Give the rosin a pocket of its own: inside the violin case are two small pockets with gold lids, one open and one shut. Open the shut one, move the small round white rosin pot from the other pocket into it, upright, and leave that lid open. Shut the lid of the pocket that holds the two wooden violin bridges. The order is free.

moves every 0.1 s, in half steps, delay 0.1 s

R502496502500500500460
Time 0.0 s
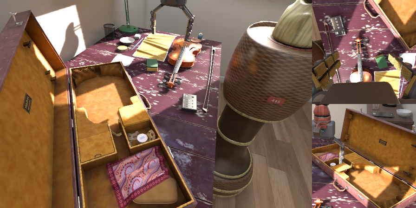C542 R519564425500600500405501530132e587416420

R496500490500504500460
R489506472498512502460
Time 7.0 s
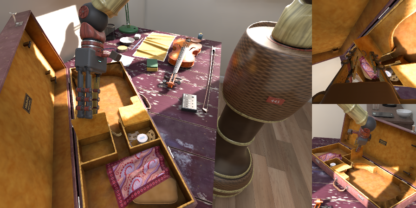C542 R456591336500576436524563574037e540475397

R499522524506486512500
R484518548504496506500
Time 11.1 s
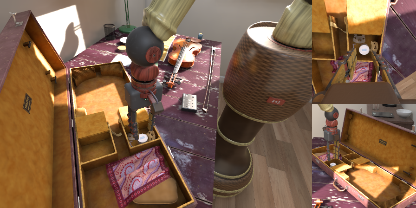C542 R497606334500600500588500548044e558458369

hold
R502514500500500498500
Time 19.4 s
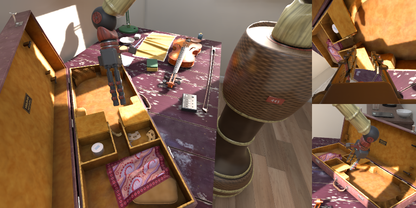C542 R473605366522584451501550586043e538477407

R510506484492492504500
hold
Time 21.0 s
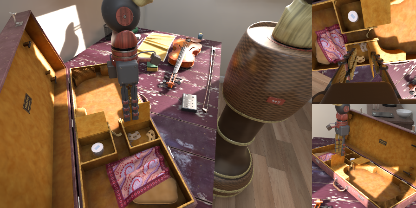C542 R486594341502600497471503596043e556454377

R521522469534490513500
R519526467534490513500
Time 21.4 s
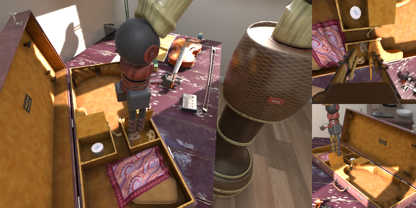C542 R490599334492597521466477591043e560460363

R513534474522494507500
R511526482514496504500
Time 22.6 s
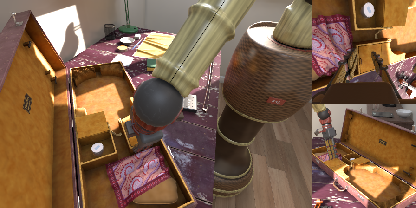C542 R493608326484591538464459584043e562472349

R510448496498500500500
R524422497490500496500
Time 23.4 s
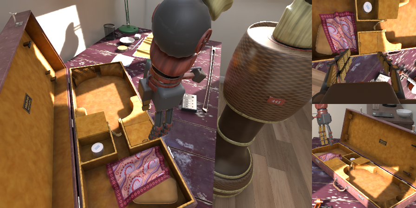C542 R504583325489597522461476589080e572446360

hold
R504496500
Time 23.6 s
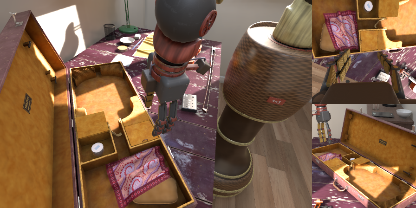C542 R505580325491598519461479590080e573443362

R504496502
hold
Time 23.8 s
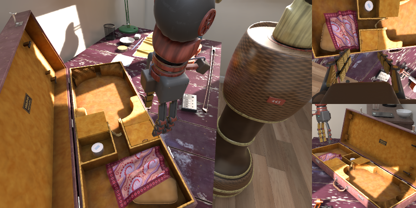C542 R505581325491598519461479590080e573443362

hold
hold
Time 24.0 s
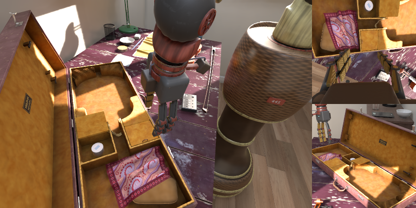C542 R505580325492598519461479590080e573443362

hold
hold
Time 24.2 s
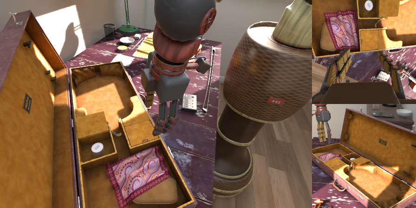C542 R505580325492598519461479590080e573443362

hold
hold
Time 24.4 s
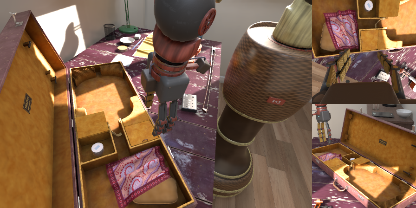C542 R505580325492598519461479590080e573443362

hold
hold
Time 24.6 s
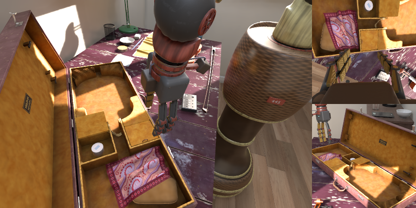C542 R505580325492598519461479590080e573443362

hold
hold
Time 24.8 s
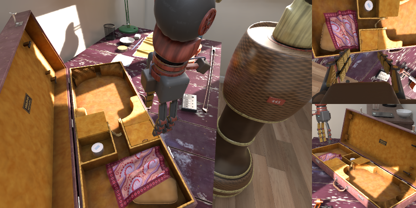C542 R505580325492598519461479590080e573443362

done
